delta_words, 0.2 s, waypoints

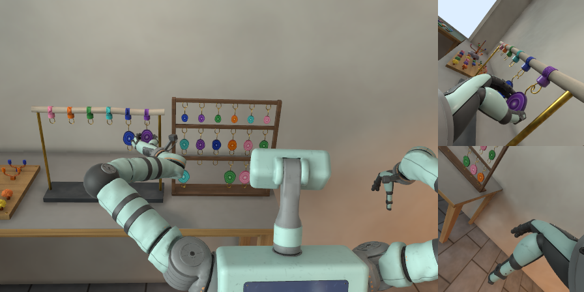R 529 683 1016, 0 100 0, -8 0 100, 81, tips 13 -10 103, 18 89 104, 3 90 105. L -217 652 1278, -6 0 100, 100 1 6, 38, tips 13 -14 105, 18 -64 105, 4 -65 105. Base. Camera 1707, 3 47 88, 100 -6 0

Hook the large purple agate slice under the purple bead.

R right 0 L down 1 away 7 tipaway 0 close 14t501486498i500508499m500504499
